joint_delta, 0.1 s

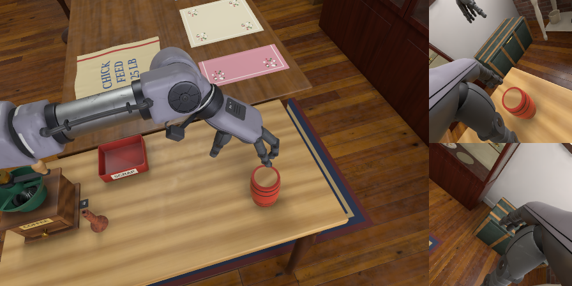R joints 28 -15 57 161 50 -170, 623 -10 216, 0 0 -100, 100 0 0, 96, tips 15 -12 123, 26 105 124, 5 106 125, -16 106 122, -40 102 103. L joints -31 5 120 23 -57 -34, 283 234 182, -1 0 -100, -87 50 1, 96, tips 15 12 123, 25 -101 126, 5 -106 125, -11 -40 66, -27 -38 59. Torso joints 703. Base. Camera 172 -55 664, 12 57 -81, 93 -34 -11

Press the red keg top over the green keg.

done
